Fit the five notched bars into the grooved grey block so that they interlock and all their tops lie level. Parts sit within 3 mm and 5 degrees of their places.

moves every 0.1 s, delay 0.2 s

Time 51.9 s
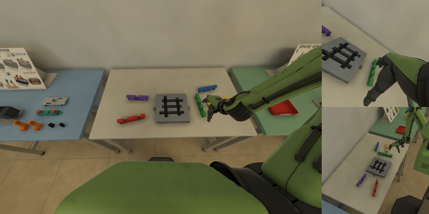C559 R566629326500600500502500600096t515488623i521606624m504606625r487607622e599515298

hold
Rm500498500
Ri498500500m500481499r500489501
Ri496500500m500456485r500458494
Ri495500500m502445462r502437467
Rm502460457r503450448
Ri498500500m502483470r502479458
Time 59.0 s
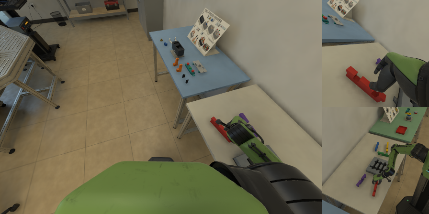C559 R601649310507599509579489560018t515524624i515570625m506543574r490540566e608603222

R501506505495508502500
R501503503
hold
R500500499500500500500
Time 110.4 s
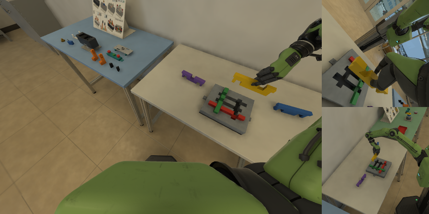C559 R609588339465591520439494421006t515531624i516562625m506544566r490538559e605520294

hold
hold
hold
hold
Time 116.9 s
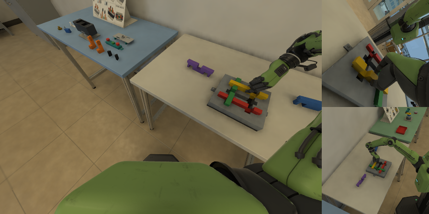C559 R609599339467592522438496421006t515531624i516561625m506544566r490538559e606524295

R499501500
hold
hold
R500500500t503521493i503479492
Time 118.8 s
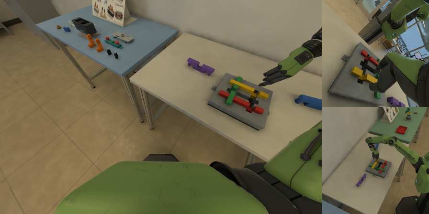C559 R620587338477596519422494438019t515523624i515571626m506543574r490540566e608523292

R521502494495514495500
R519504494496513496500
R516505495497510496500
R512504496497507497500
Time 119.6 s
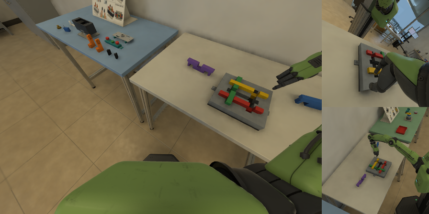C559 R634589333492599512407497465019t515523624i515571626m506543574r490540566e612529290

B500500504
B500500514
B500500529
B500500544
R498499502 B500500556
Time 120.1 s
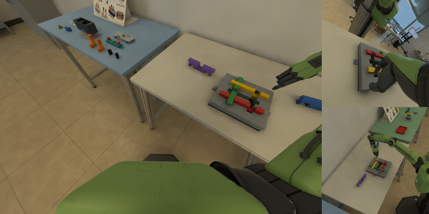C559 R634589334492599512407497464019t515523624i515571626m506543574r490540566e611529292

B500500565
B500500571
R499500501 B500500574
B500500573
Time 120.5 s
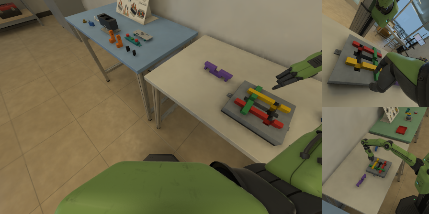C559 R633589334492599512407497464019t515523624i515571626m506543574r490540566e612528290

B500500569
B500500562
B500500552
R501500499 B500500538
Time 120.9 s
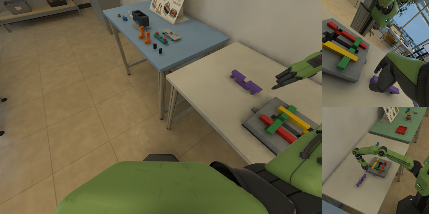C559 R633589334492599512407497464019t515523624i515571626m506543574r490540566e612528290

B500500524
hold
R501500498
hold
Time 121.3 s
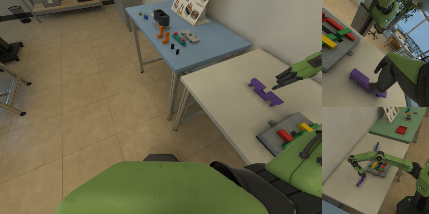C559 R633589334492599512407497464019t515523624i515571626m506543574r490540566e612529290

hold
hold
hold
hold
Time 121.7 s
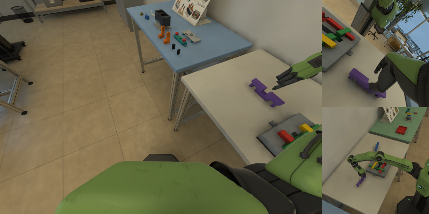C559 R634589333492599512407497464019t515523624i515571626m506543574r490540566e612529290

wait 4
R500505500
R500511500
R500516499500500499500
R500517500
R500517500501501499500
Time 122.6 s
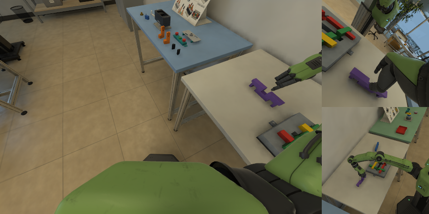C559 R634592333493599512407497464019t515523624i515571626m506543574r490540566e612530290

R500515500501501499500
R500511500501500499500
R500508500
hold
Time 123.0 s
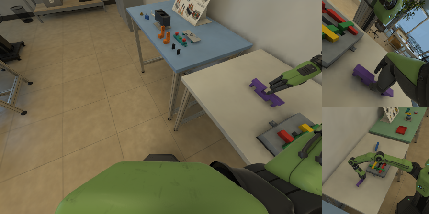C559 R634598333494599513406499465019t515523624i515571626m506543574r490540566e613531290

hold
hold
Rt500507500i500491500
Rt500511500i500488500
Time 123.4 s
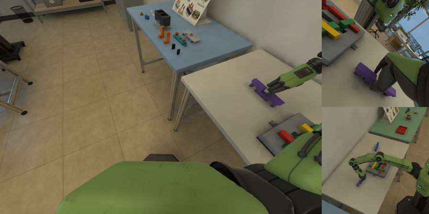C559 R634601333494599513406499465019t515523624i515571626m506543574r490540566e613531290

Rt500511500i501487500
Rt500506500i500496499
Rt501509497i502487496m500500499r500500499
Rt502521492i504476490m500500497r500500497
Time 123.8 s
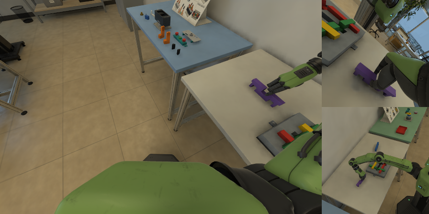C559 R634600333494599513406500465008t515530625i515563627m506543574r490540566e613531290

Rt504529487i506469485
Rt504530487m500500497r500500497
Rt504532486i506468485m500500497r500500497
Rm500500497
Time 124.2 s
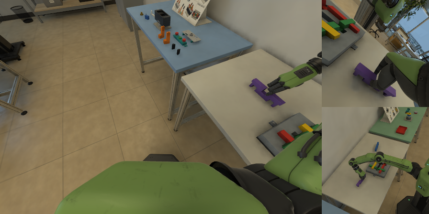C559 R634601333495599513406500465007t515530624i516561625m507543571r490540563e613531290

Rm500500497r500500497
hold
Rt504531487m500500497r500501497
Rr500497499
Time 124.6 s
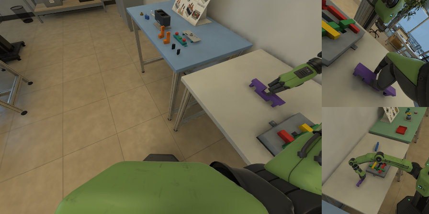C559 R634600333495599513406499465007t515531624i516561626m507544567r490540559e613531290

hold
hold
hold
hold
hold
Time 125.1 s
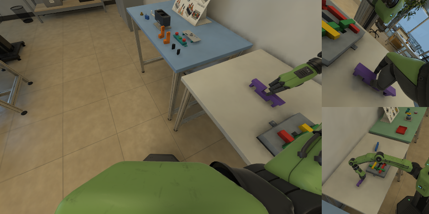C559 R634600333494599513406499465007t515531624i516561626m507544565r490537558e613531290

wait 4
R500490501
R500478501499500501500
R500465501499500502500
R497459501499501502500
R486464507499505502500
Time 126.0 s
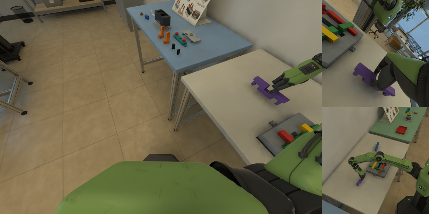C559 R634594334493599512406498465007t515531624i516561626m507544565r490537558e612530290

R473473513499509501500
R462484517499513501500
R456492517499515501500
R452497515499516501500
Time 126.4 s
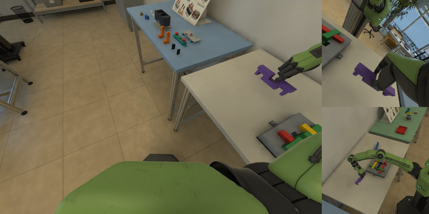C559 R624580339493599512403496476007t515531624i516561626m507544565r490537558e611519286

R451498514500517500500
R450499512501517500500
R450499509501517500500
R450500506501518501500
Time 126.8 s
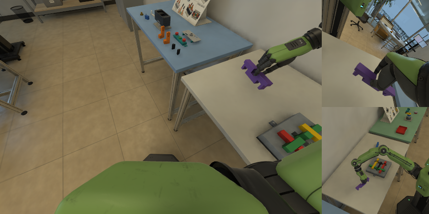C559 R607580344496599512400496497007t515531624i516561626m507544565r490537558e610511281

R453501504502517501500
R458504501501516500500
R464507499501514500500
R472509497500511501500
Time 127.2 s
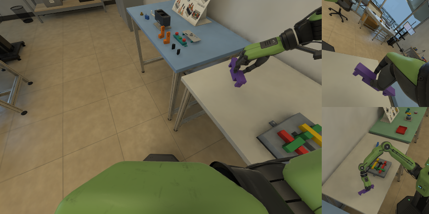C559 R586580347499599514402496522007t515531624i516561626m507544565r490537558e608502275

R480509496500508501500
R490506497
hold
hold
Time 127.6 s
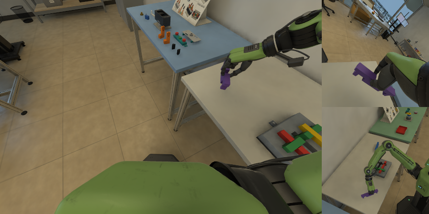C559 R576583346501599513407496536007t515531624i516561626m507544565r490537558e606499273

R500500500500501500500
hold
R500500500500500500500
R500500500
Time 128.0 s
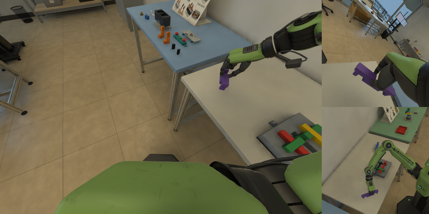C559 R576583346501599513407496537007t515531624i516561626m507544565r490537558e606499273

B500500495
B500500484
B500500471
B500500460
B500500450
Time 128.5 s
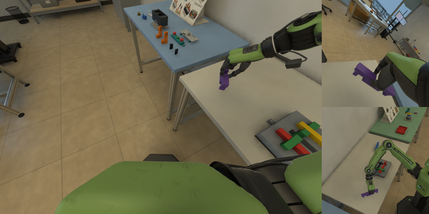C559 R576584346501599513407496537007t515531624i516561626m507544565r490537558e606499274

B500500441
B500500433
R501499500 B500500428
B500500423
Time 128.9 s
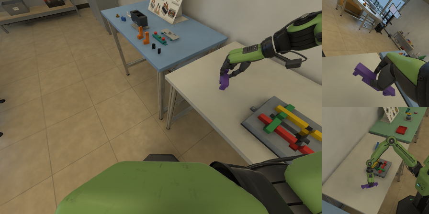C559 R576584346501599513407496536007t515531624i516561626m507544565r490537558e605499275

R500500500 B500500421
B500500420
B500500420
B500500423
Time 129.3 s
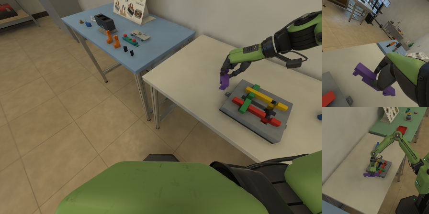C559 R576584346501599513407496536007t515531624i516561626m507544565r490537558e605499276

B500500429
B500500435
B500500443
B500500452
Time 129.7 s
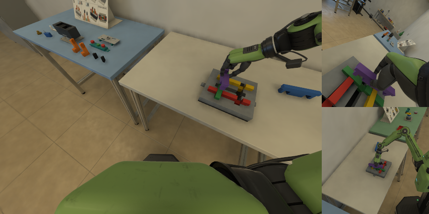C559 R576584346501599513407496536007t515531624i516561626m507544565r490537558e606499273

B500500463
B500500473
B500500485
R498499500
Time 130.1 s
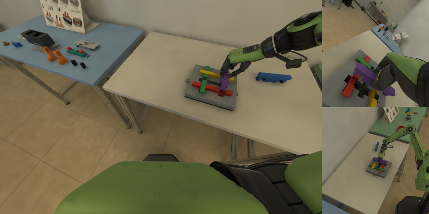C559 R576584346501599513407496536007t515531624i516561626m507544565r490537558e606499274

hold
hold
hold
R500500500
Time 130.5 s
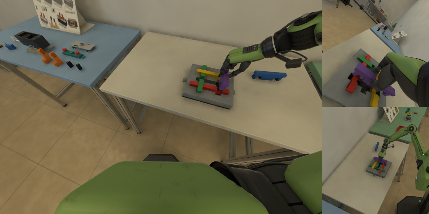C559 R576583346501599513407496537007t515531624i516561626m507544565r490537558e606499272

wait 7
R501502500
R502506499500501501500
R502508499
R501509499
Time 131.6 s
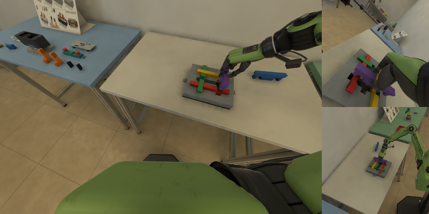C559 R576584346501599513407496537007t515531624i516561626m507544565r490537558e607500273

R500509499501500500500
R499509499
R499507499501500499500
R499505499
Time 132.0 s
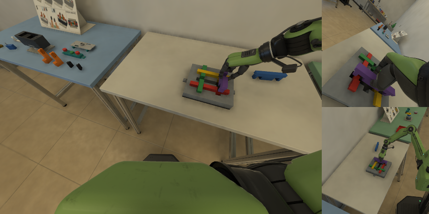C559 R576588346500599514407495537007t515531624i516561626m507544565r490537558e608502273

R499503500
R500501500
hold
hold
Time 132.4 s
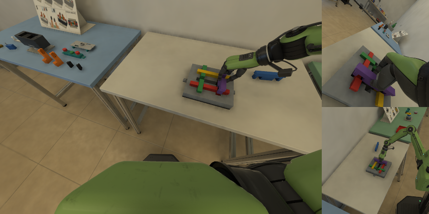C559 R576590345501599515407495537007t515531624i516561626m507544565r490537558e608502274

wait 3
R500500500
R500501500
R500503500501500500500
R499504500
R499505499501500499500
R499506500
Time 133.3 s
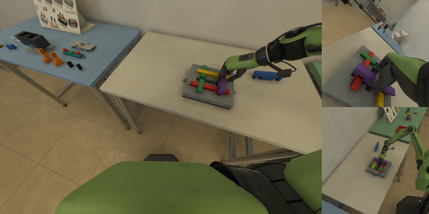C559 R576591345501599515407495537007t515531624i516561626m507544565r490537558e609503274

R499506500
R499505499501500500500
R500505499501500499500
R500503500501500499500
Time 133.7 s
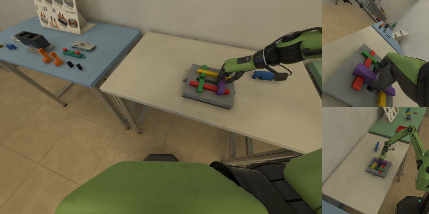C559 R576593345502599516407496537007t515531624i516561626m507544565r490537558e609504274

hold
hold
hold
R500501500e500504499
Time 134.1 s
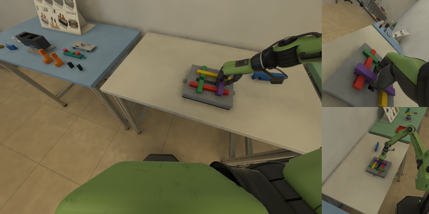C559 R576596345503598517407496537007t515531624i516561626m507544565r490537558e610505275

R499506500e500509499
R499511500e500513499
R500511500e499512500
Re500506500
hold
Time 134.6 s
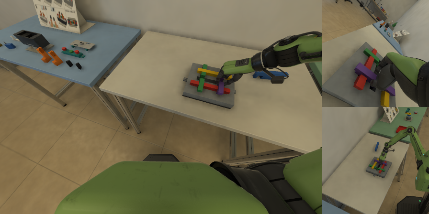C559 R576595345502598517407496537007t515531624i516561626m507544565r490537558e609504274

hold
hold
R500500500t503522492i504477491
Rt501507498i501493498
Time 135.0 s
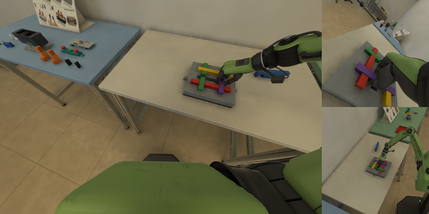C559 R576595345503598517407496537007t515531624i516561626m507544565r490537558e609504275

Rt499499500i498501500
Rt497498500i494502500
Rt499497500i498503500
R500498501t500496500i499504499m500500501
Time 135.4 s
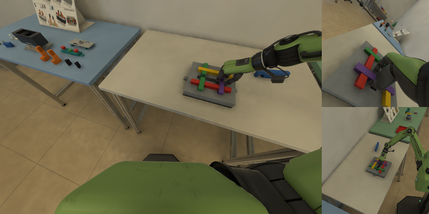C559 R576595345502598517407496537009t516529624i519562626m507544565r490537558e609504274

R500490501499500502500t500492500i498509499m500500504r500501504
R502480502497501504500t500495500i498506499m500500506
R510476507496505504500m500500506r500501504
R520478513496510504500m500500505r500502504
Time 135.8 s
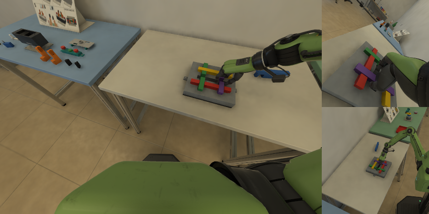C559 R576592345501599516407495537018t515523624i516570626m507543568r490538560e609504273

R529485518496514503500m500500502
R534493519496516503500t500501500m500500502r500501503
R536498519496518502500
R537499518496518502500
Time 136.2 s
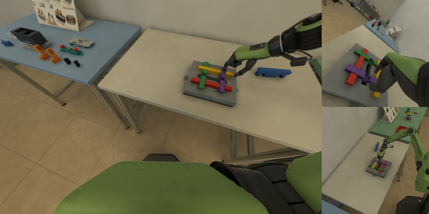C559 R584583350497599511413492549020t515522624i515571625m507543573r490540565e609502272

R536500516497518502500
R536501515497517502500
R537500515497517502500
R537500514497518502500
